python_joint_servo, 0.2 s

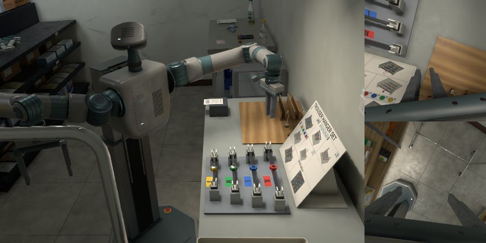R joints 61 124 -43 128 -64 97 -135, 221 -566 284, 0 0 -100, -54 -84 0, 128. L joints 99 70 -87 115 98 -99 -72, 503 416 185, 0 0 -100, -89 46 0, 24. Torso joints 696. Base. Camera 1255 -946 974, -62 63 -47, 74 67 -8
right.servo_j([1.066, 2.167, -0.755, 2.239, -1.117, 1.688, -2.361])
right.gripper.move(0.128)
left.servo_j([1.720, 1.221, -1.518, 2.001, 1.702, -1.721, -1.259])
left.gripper.move(0.024)
torso.move(0.696)
base.move(0.000, 0.000, 0.000)

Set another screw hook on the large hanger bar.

left.servo_j([1.709, 1.278, -1.518, 1.967, 1.684, -1.724, -1.151])
